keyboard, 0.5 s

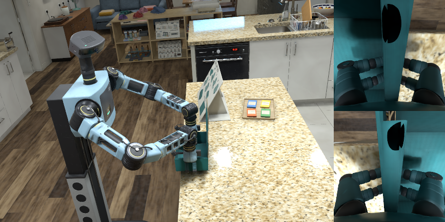R 18 1041 1313, 1 100 0, 7 0 100, 2, tips 19 -8 107, 19 10 107, -19 10 107, -19 -9 107. L 40 1043 1553, 0 100 1, 8 -1 100, 2, tips 19 10 108, 19 -9 106, -19 -9 107, -19 10 108. Base. Camera 1969, -5 46 88, 99 10 0

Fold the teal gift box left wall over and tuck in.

R> d2 f1 s2 x2 middle 0 0 -1 ring 0 0 1 L> d2 f1 s2 x2 B 59 -19 0.0
